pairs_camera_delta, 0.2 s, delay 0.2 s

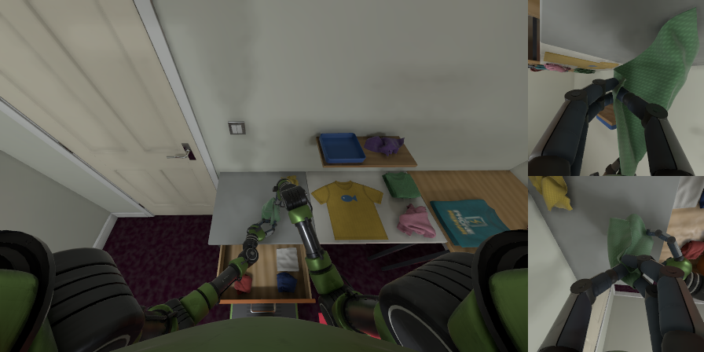R 63 104 840, -17 41 89, 1 91 -42, 0, tips 0 9 139, 12 16 143, -12 11 149. L 46 250 935, 72 -25 65, -63 -64 44, 0, tips 0 5 146, 12 -5 147, -12 -5 147. Base. Head 0 55. Camera 1816, 0 -57 -82

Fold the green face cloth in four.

R: position x=+0 y=-4 z=+2 thumb thumb_x=+0 thumb_y=+17 thumb_z=-12 index index_x=+0 index_y=-10 index_z=-4 middle middle_x=+0 middle_y=-32 middle_z=-18 | L: position x=-7 y=-4 z=-1 rotation rx=-0.3 ry=-0.5 rz=+1.0 thumb thumb_x=+0 thumb_y=-32 thumb_z=-22 index index_x=+0 index_y=+26 index_z=-15 middle middle_x=+0 middle_y=+26 middle_z=-15 | base forward=+0 left=+0 turn_left=+0.0
